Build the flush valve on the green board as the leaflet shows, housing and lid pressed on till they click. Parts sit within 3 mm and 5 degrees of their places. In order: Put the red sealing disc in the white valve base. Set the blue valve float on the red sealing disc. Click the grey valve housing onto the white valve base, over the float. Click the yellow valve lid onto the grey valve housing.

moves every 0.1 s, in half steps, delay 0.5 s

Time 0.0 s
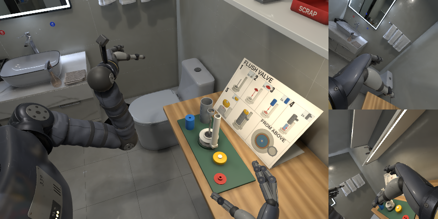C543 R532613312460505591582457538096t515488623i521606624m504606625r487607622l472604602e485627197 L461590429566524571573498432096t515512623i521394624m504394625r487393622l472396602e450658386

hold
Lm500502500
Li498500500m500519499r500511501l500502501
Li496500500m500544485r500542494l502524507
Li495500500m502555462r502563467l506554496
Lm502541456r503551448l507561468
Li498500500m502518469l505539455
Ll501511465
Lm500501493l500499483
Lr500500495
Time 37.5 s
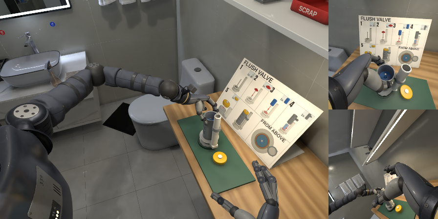C543 R532613312460505591582457538096t515488623i521606624m504606625r487607622l472604602e485627197 L536659410545579458432500427049t519488625i525424625m510424624r490457556l478458551e420615435

L500542500
L501530498
L501518498
L501504498
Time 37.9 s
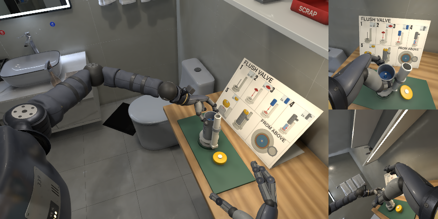C543 R531612312460505591582457538096t515488623i521606624m504606625r487607622l472604602e485627197 L535660410546578458431502427049t521488625i525424625m511424624r490457556l478458551e420616435

L501492498
L500488500
L500488500
L498488499t509434465
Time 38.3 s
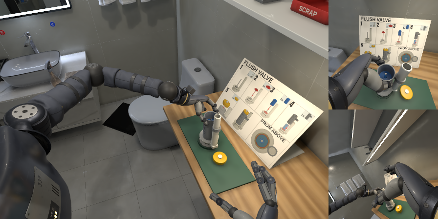C543 R532613312460505591582457538096t515488623i521606624m504606625r487607622l472604602e485627197 L535660410545579459432501427049t520488625i525424625m511424624r490457556l478458551e420616435

hold
hold
hold
L498502499500494500500
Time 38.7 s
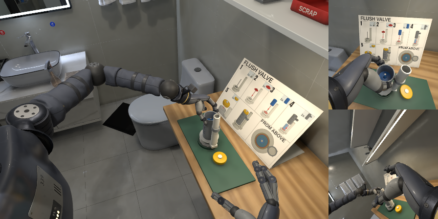C543 R532613312460505591582457538096t515488623i521606624m504606625r487607622l472604602e485627197 L536659410543580459432499427049t516488625i524425625m510424624r490457556l478458551e420615435

L498506499500488500500
L499506498500490500500
L501504498
Lt510434465
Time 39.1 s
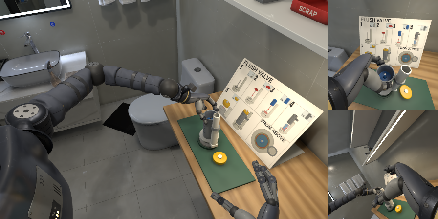C543 R532613312460505591582457538096t515488623i521606624m504606625r487607622l472604602e485627197 L536658410544580459432499427049t516488625i524425625m510424624r490457556l478458551e420614435

hold
hold
hold
L498498499t504461490i498517496m496517495
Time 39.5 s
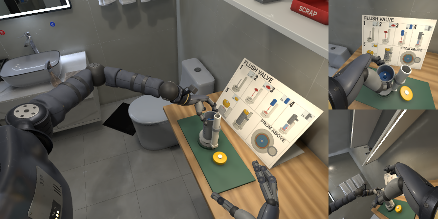C543 R532613312460505591582457538096t515488623i521606624m504606625r487607622l472604602e485627197 L536659410546580461436499423049t516488625i524425625m510424624r490457556l478458551e421616435

L498496499t499500500i500501500m500501500
Lt500502500i500499500m501499500
L498494499t500503500i500498500m502498500
L498480501t501502499i500496500m501497500
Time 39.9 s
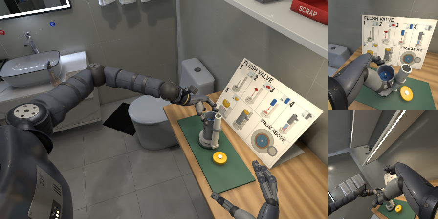C543 R532613312460505591582457538096t515488623i521606624m504606625r487607622l472604602e485627197 L536660410546580461436500423049t518489625i524425625m510424624r490457556l478458551e421616435

L496466501502502501500t500506499i500492500m500492500r500501502l500501501
L495452495507504506500t499508499i499487500m498486500r500503503l501502505e501474502
L495446488511506511500t498504500i499492500m497491501r500501505l500501504e513464499
L502450476519510515500t498499501m497497501r500501503l501502504
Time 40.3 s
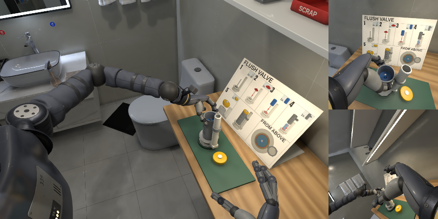C543 R532613312460505591582457538096t515488623i521606624m504606625r487607622l472604602e485627197 L535659410546580461436500423054t517492625i525423625m510423624r490457556l478458551e421616435

L512462464524512519500r499499505l500501504
L521472454526512519500t499497500r500501505l501501504
L525480446525512521500m499501500r500501505
L530488440525512521500
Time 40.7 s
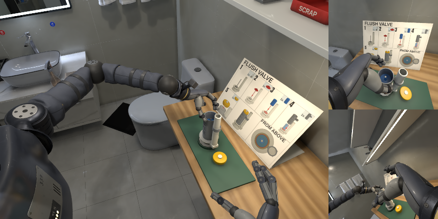C543 R532613312460505591582457538096t515488623i521606624m504606625r487607622l472604602e485627197 L534649409542583464434501425073t517499624i524411625m509410625r490459559l479460554e421610435

L536494433524512519500l500500501
L542508428524512519500e583476437
L544524429524512519500
L537540439524512519500
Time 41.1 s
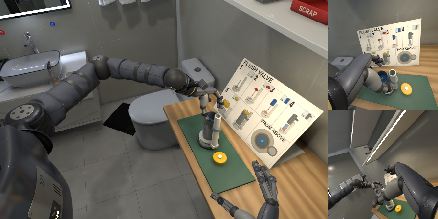C543 R532613312460505591582457538096t515488623i521606624m504606625r487607622l472604602e485627197 L537643400526594477427504432069t515495624i524411625m507411625r490460565l479461559e434604430

L525554453524512519500
L512570470524512519500
L503580482525512517500
L496588493525512517500e523526467
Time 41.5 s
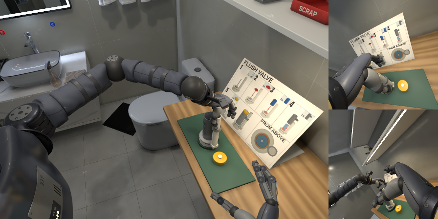C543 R532613312460505591582457538096t515488623i521606624m504606625r487607622l472604602e485628197 L546645386510599494421505439069t515495624i524411625m506412625r490460566l479461560e451600417

L492592500522512518500e521530468
L491584504517510515500e512534478
L490568506512508509500e506528487
L492546506507504504500
